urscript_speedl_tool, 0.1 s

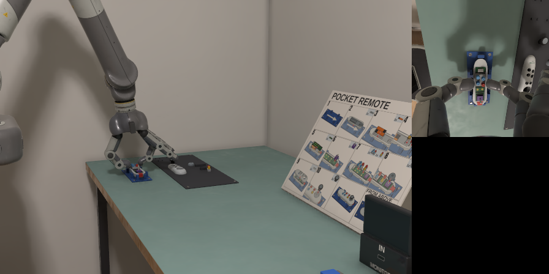R -218 374 1510, 9 99 14, 93 -13 34, 21, tips 0 -23 158, 30 124 157, 0 21 161, -30 121 160. Camera 404, 0 19 98, 100 1 0

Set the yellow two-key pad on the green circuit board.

speedl(in_tool([0.001, 0.001, -0.008, 0.00, 0.00, 0.00]), a=5)
rq_move(219)
set_thumb([0.000, 0.000, 0.000])
set_index([0.000, 0.000, 0.000])
set_middle([0.000, 0.000, 0.000])
set_ring([0.000, 0.016, -0.012])
